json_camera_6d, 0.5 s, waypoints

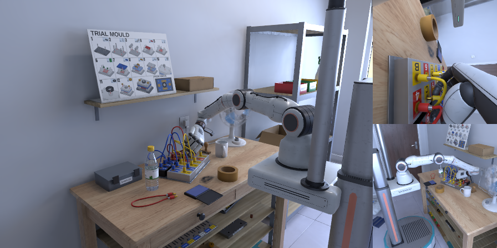R -4 185 1623, -64 76 -1, 23 18 -96, 0, tips 17 50 156, 27 79 159, 9 64 89, -15 61 79, -31 59 72. Base. Camera 641, 0 -97 -25
{"arm": {"position": [-0.004, 0.185, 1.623], "rotation": [0.729, 0.619, 0.292, 0.232, 0.178, -0.956], "gripper": 0.000, "thumb": [0.017, 0.050, 0.156], "index": [0.027, 0.079, 0.159], "middle": [0.009, 0.064, 0.089], "ring": [-0.015, 0.061, 0.079], "little": [-0.031, 0.059, 0.072]}, "base": [0.000, 0.000, 0.000]}

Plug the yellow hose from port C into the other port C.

{"arm": {"position": [0.000, 0.190, 1.628], "rotation": [0.727, 0.625, 0.283, 0.228, 0.169, -0.959], "gripper": 0.000, "thumb": [0.026, 0.066, 0.149], "index": [0.029, 0.064, 0.151], "middle": [0.009, 0.064, 0.089], "ring": [-0.015, 0.062, 0.079], "little": [-0.031, 0.059, 0.072]}, "base": [0.000, 0.000, 0.000]}
